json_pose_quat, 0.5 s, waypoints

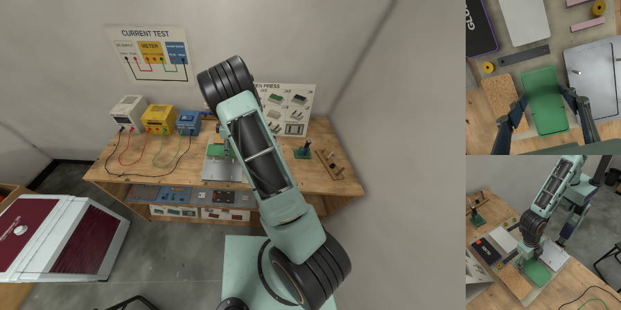R 562 193 42, 1 0 -100, -100 1 -1, 82. Base. Camera -3 139 689, 63 3 -78, 4 -100 0
{"arm": {"position": [0.562, 0.193, 0.042], "rotation": [0.002, -0.702, 0.712, -0.001], "gripper": 0.082}, "base": [0.000, 0.000, 0.000]}

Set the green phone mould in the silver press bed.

{"arm": {"position": [0.508, 0.189, 0.096], "rotation": [0.003, -0.702, 0.712, -0.001], "gripper": 0.072}}
